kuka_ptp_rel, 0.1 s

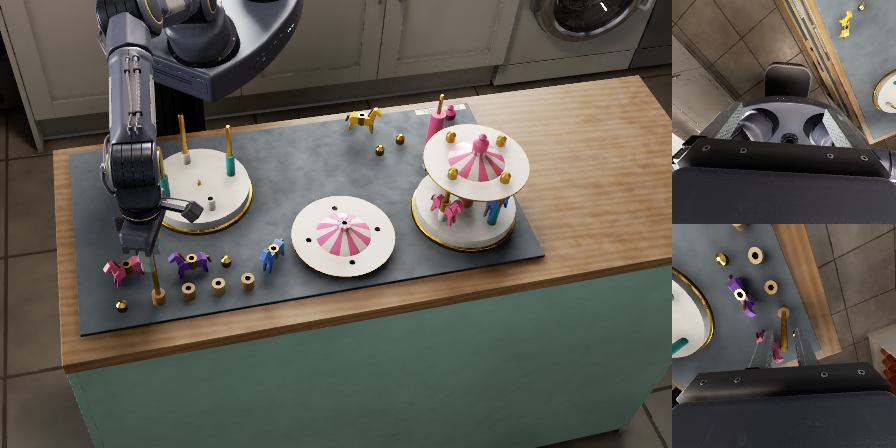R joints 68 43 19 41 -24 81 -74, 318 -743 142, -1 0 -100, 32 -95 0, 28. L joints -54 9 -7 84 -13 102 46, 304 54 423, 0 0 -100, 0 -100 0, 110. Torso joints 583. Base. Camera 919 -1418 1276, -24 60 -76, 90 42 6

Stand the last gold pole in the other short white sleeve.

R: GRIP(1.9)
